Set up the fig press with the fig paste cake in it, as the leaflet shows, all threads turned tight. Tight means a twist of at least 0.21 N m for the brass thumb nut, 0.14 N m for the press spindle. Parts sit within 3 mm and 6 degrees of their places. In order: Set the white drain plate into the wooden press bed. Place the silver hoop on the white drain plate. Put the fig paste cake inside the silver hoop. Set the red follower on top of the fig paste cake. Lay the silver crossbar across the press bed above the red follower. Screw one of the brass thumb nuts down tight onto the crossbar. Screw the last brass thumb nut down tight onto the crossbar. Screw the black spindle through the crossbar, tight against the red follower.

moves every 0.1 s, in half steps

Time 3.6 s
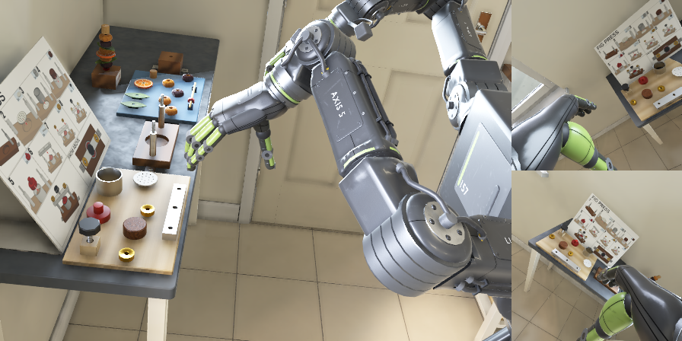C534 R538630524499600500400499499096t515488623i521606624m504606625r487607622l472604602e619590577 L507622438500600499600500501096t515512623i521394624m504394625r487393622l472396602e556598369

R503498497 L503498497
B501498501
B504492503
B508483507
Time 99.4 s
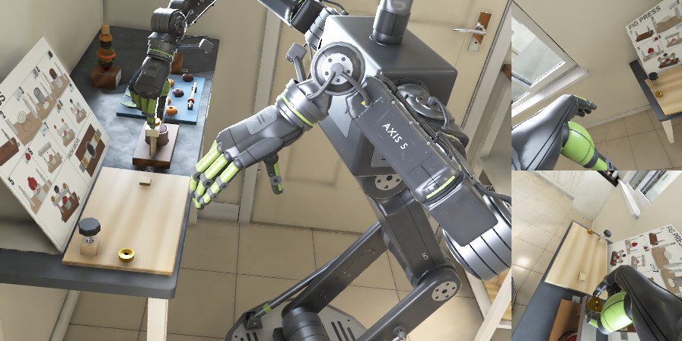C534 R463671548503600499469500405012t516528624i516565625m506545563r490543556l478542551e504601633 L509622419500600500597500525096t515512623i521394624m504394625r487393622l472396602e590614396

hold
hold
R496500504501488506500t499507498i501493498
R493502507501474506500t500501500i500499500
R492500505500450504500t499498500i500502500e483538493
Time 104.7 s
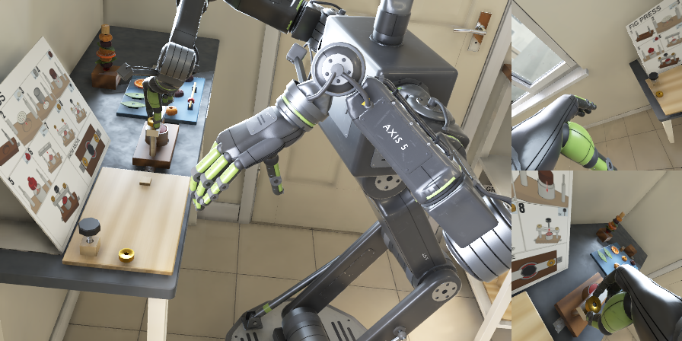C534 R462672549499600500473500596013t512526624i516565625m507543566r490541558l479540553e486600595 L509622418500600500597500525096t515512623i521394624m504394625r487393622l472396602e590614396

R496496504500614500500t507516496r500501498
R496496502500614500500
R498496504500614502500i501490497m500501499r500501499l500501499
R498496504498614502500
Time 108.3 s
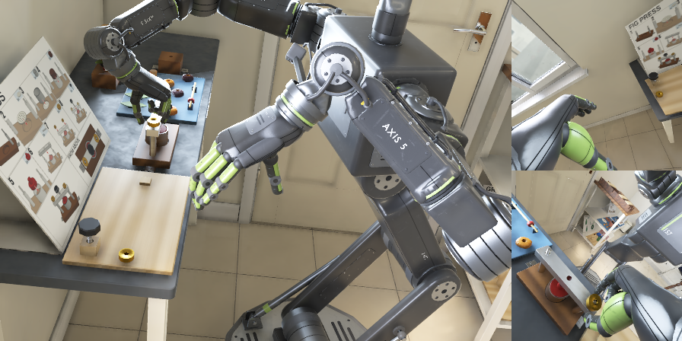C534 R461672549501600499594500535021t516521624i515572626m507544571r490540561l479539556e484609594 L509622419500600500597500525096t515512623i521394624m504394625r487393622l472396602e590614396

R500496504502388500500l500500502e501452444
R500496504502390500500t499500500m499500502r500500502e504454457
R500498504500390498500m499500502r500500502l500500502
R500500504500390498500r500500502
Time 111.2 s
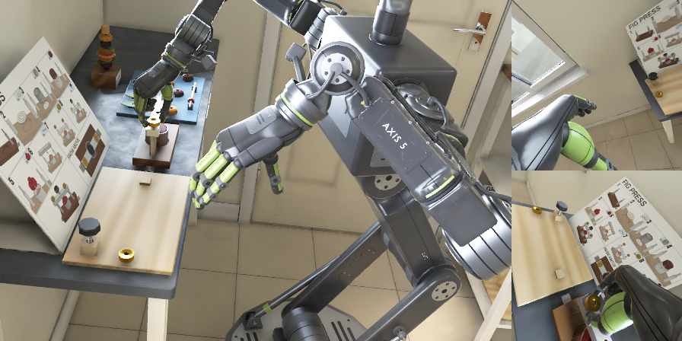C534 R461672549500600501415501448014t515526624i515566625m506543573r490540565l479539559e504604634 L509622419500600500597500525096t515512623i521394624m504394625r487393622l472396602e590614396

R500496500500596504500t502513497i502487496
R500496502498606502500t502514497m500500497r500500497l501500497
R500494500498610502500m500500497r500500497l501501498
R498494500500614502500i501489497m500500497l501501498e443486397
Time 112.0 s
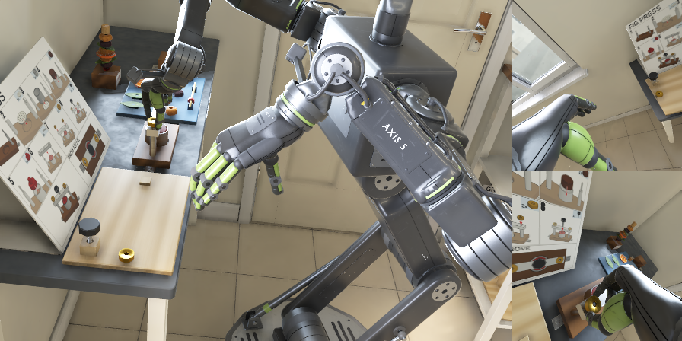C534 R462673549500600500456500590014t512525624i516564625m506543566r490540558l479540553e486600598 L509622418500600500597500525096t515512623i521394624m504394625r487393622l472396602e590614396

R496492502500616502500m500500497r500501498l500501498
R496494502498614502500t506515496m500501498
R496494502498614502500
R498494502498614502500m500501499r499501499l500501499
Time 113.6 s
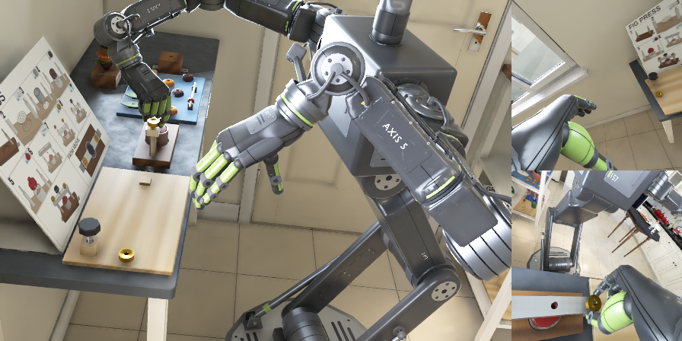C534 R462672549501600501586500450013t514528624i515567625m506545563r490543556l478542551e488610610 L509622419500600500597500525096t515512623i521394624m504394625r487393622l472396602e590614396

hold
hold
hold
R500498504
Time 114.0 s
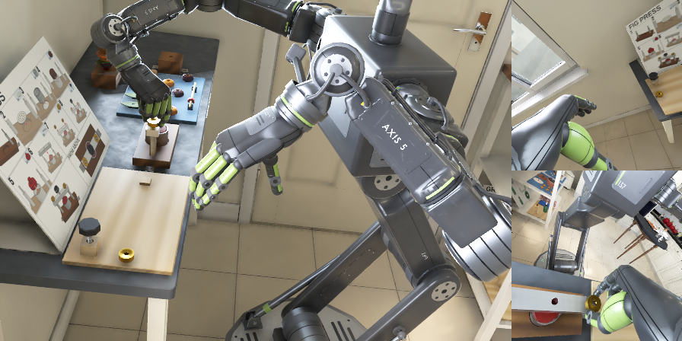C534 R462672549501600501591499458013t516527624i515566625m506545563r490543556l478542551e487611608 L509622418500600500597500525096t515512623i521394624m504394625r487393622l472396602e590614396

Rt501510497i501490497
R500498502498494500500t501504499i501496499
R498498502498484500500t500499500i500501500
R498496502500474500500t500497500i500503500
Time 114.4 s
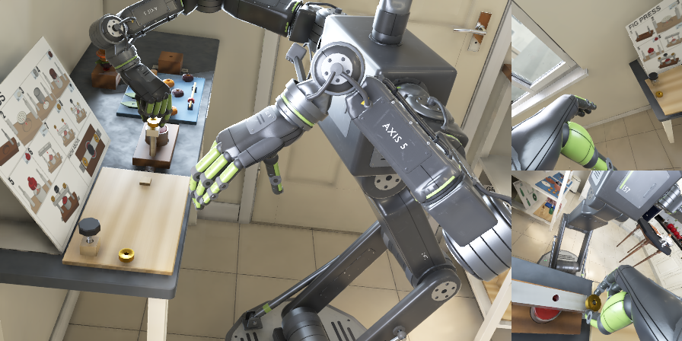C534 R462672549501600500594499466015t516527624i515569625m506545563r490543556l478542551e486611606 L509622419500600500597500525096t515512623i521394624m504394625r487393622l472396602e590614396

R500496502500470500500t500494500i500504500
R500496502500478500500t499494500i500504500m500499505r500499502l500499503
Rt499497500m500500506r500498506
R502498502i500501500m500500506r500499505l501498506
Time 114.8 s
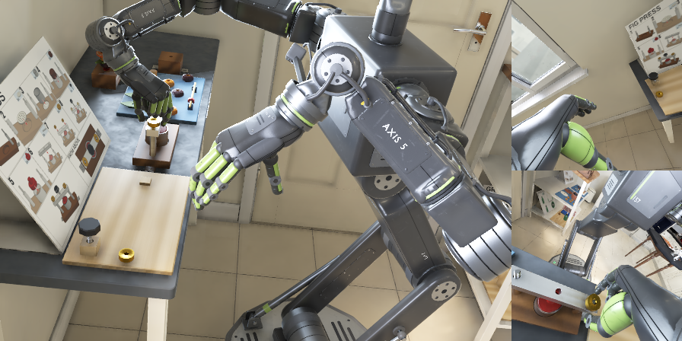C534 R461672549501600501598499478022t515521624i515573625m506544568r490541559l478541554e485611603 L509622419500600500597500525096t515512623i521394624m504394625r487393622l472396602e590614396

Rm500500506r500499503
Rt500505500i501495500m500499506r500499506l501499505
R502500500500502500500
R504504498500504500500t500505500i500495500
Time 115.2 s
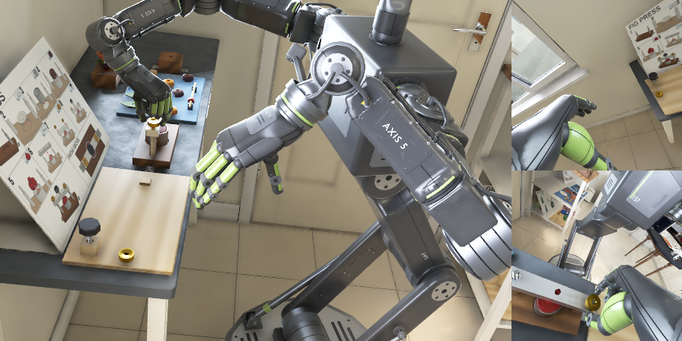C534 R462672548501600501597499477016t515525624i515570626m506543574r490540566l479539559e485611603 L509622419500600500597500525096t515512623i521394624m504394625r487393622l472396602e590614396

Rt500504500i500499500
Rt500501500
Rt501512497i502487497m500500499r500500499l500500499
Rt502526491i504473490m500500497r500500497l500500497
Rt504537484i506463483
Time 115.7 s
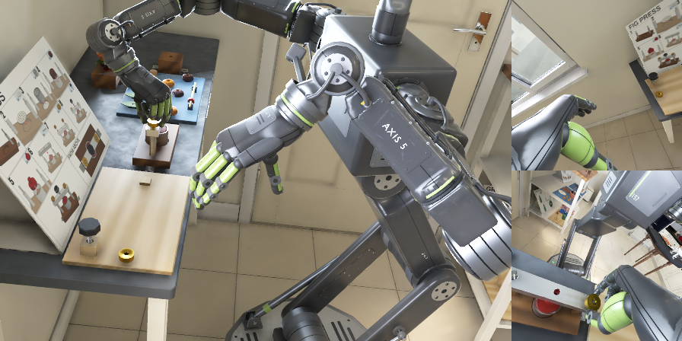C534 R462673548501600501597499476013t515527624i516567625m506543574r490540566l479539559e485611603 L509622419500600500597500525096t515512623i521394624m504394625r487393622l472396602e590614396

Rm500500497r500500497
Rt504537484i506464483m500500497r500500497l501501498
Rm500500497l501501498
Rm500500497r500500497l501501498
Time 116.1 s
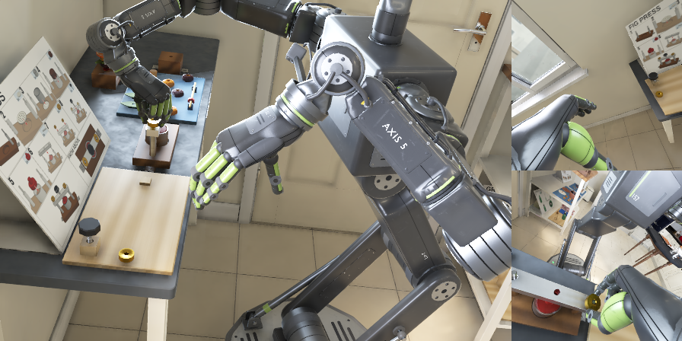C534 R462673548501600501597499476011t515528624i515566625m507543569r490540561l479540555e485611603 L509622419500600500597500525096t515512623i521394624m504394625r487393622l472396602e590614396

Rt504537483m500500497r500500497l500500498
hold
R500496504m500500497r500501497l500500498
hold
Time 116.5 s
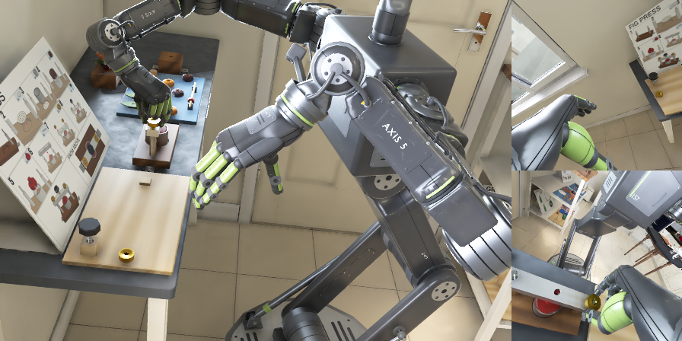C534 R462673548501600501597499476011t515529624i515566625m507543566r490540558l479540553e485611603 L509622419500600500597500525096t515512623i521394624m504394625r487393622l472396602e590614396

R502496502
Rm500501498r499501499l500501499
hold
R502496502500504500500
R502496502500512500500m500501499r500502499l500501499
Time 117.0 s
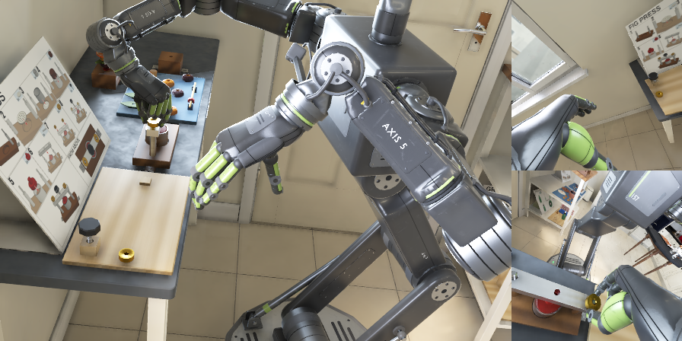C534 R462673548501600501597499476011t515529624i515566625m507544563r490542557l478541552e485611603 L509622419500600500597500525096t515512623i521394624m504394625r487393622l472396602e590614396

R502496502500520500500
R502496502498522502500
R502498502498522502500
R502498500500522500500
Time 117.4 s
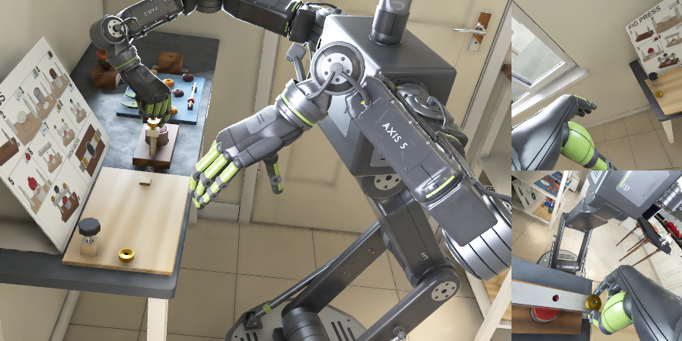C534 R462673548501600501592500460011t511529624i516566625m507545562r490543556l478542551e487611607 L509622419500600500597500525096t515512623i521394624m504394625r487393622l472396602e590614396

R502496500500522500500t509536484
R502498500500522500500
R502498500498522500500t512536484
R502498500498522502500
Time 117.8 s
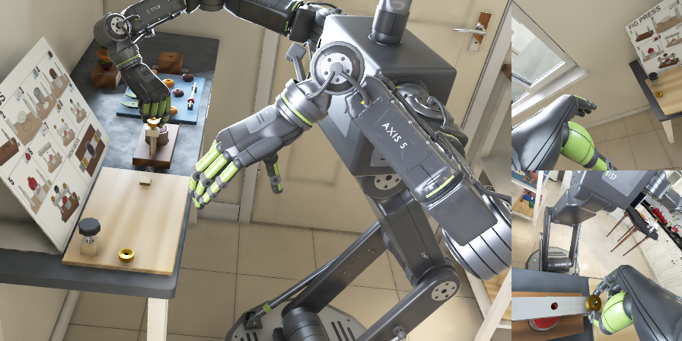C534 R462673549502600500584499446011t510529624i516566625m507545562r490543556l478542551e488611611 L509622419500600500597500525096t515512623i521394624m504394625r487393622l472396602e590614396

R502498500500518502500
R502498500500514500500
R502498500500510500500
R502498500500508500500t513537483i506465483
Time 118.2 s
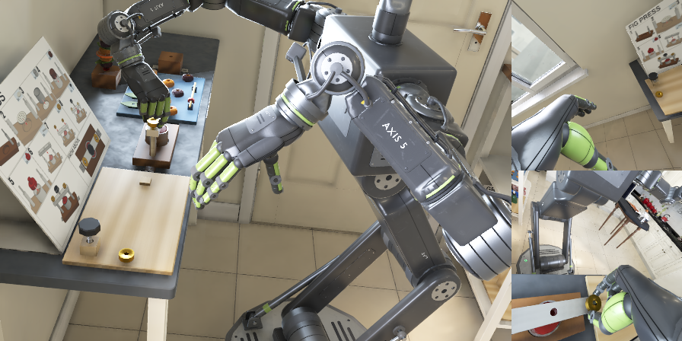C534 R462673548501600501578499437011t511529624i516565625m507545562r490543556l478542551e489611614 L509622419500600500597500525096t515512623i521394624m504394625r487393622l472396602e590614396

R502498500500508500500
R502498500500508500500
R502498500500508500500
R502498500498508500500
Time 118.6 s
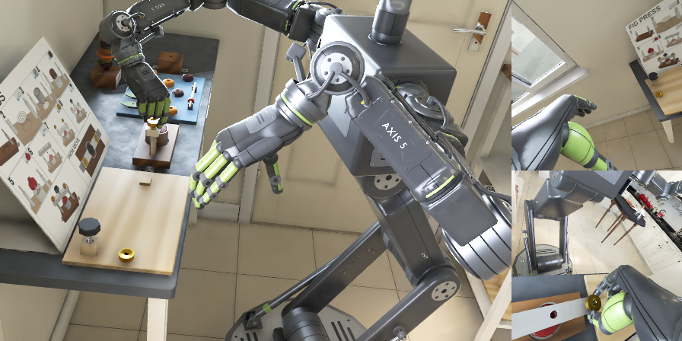C534 R462673548502600501574499433012t511529624i516565625m507545562r490543556l478542551e490611615 L509622419500600500597500525096t515512623i521394624m504394625r487393622l472396602e590614396

R502498500498510502500
R502498500500510502500
R502498500500508500500t514537483i506466484
R502498500500508500500
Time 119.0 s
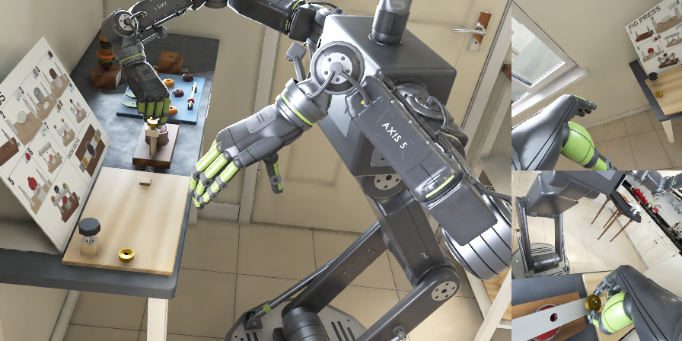C534 R462673548501600500571499429012t511528624i516565625m507545562r490543556l478542551e491611616 L509622419500600500597500525096t515512623i521394624m504394625r487393622l472396602e590614396

R502498500500508500500
hold
hold
R502498502500492500500t508522493i503480493
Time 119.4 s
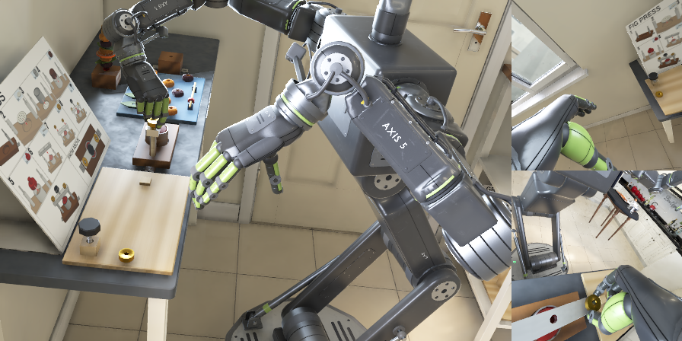C534 R462673548501600500569499427012t512528624i515565625m507545562r490543556l478542551e491611617 L509622419500600500597500525096t515512623i521394624m504394625r487393622l472396602e590614396

R500496502500480500500t501502500i500498500
R500494502500466500500t500498500i500502500
R498494504500456500500t499496500i500503500e482494459
R498494504500470500500t500492499i500506499m500499502r500499502l500499501
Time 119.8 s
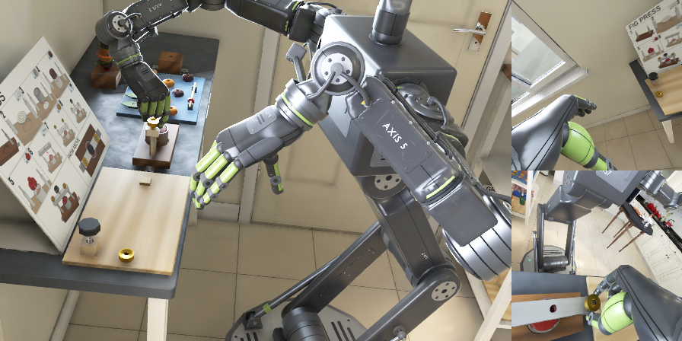C534 R461672548501600500584499446016t513526624i515569625m507545562r490543556l478542551e488611611 L509622419500600500597500525096t515512623i521394624m504394625r487393622l472396602e590614396

R500496502500490500500t501493500i500506500m500499507r500498504l501498503
R502498504500498500500t502497500i500505500m500499508r500497505l501498506
Ri500500501m500499507r500499506l500499503
Rt502506500i500496500m499500506r500499507l500499506
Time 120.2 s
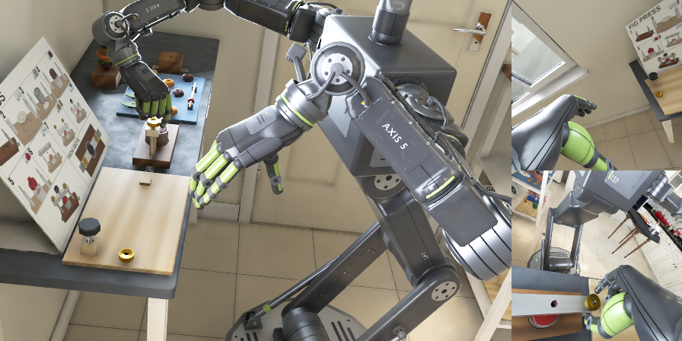C534 R461672549501600500587499450024t514520624i515575625m507544570r490540561l478540556e488610610 L509622419500600500597500525096t515512623i521394624m504394625r487393622l472396602e590614396

R502502502i500495500r500500505
R504504500500502500500i500494499
Rt500503500i500495500m500500501
Rt500503500i500495500
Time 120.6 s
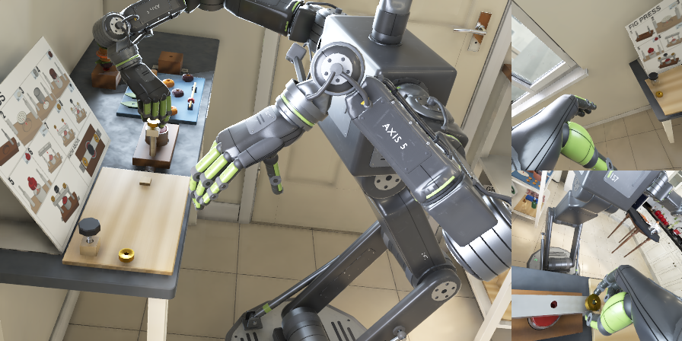C534 R462673548501600500586499449015t515526624i515569625m506543574r490540566l478539560e488610610 L509622419500600500597500525096t515512623i521394624m504394625r487393622l472396602e590614396

Ri500501500
Rt500506499i500493498l501500499
Rt502520494i503479493m500500497r500500497l501500498
Rt504533487i506466486l501500497
Rt504535484i506464483m500500497r500500497
Rt504536484i507464483m500500497r500500497l501500497
